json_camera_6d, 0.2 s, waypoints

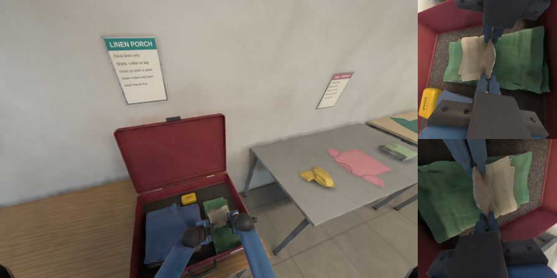R 121 461 783, -13 47 87, -27 -86 43, 8. L 21 482 761, 44 32 84, 20 88 -43, 7. Base. Head 0 38. Camera 916, 0 -79 -62
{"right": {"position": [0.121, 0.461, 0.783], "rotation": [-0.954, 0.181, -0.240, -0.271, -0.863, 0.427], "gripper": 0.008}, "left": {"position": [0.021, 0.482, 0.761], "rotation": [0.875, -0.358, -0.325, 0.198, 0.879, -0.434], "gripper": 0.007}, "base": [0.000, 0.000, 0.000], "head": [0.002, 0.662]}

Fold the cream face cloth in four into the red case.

{"right": {"position": [0.121, 0.461, 0.783], "rotation": [-0.954, 0.182, -0.238, -0.272, -0.859, 0.434], "gripper": 0.005}, "left": {"position": [0.021, 0.482, 0.761], "rotation": [0.875, -0.359, -0.325, 0.197, 0.878, -0.437], "gripper": 0.004}, "base": [0.000, 0.000, 0.000], "head": [-0.001, 0.662]}
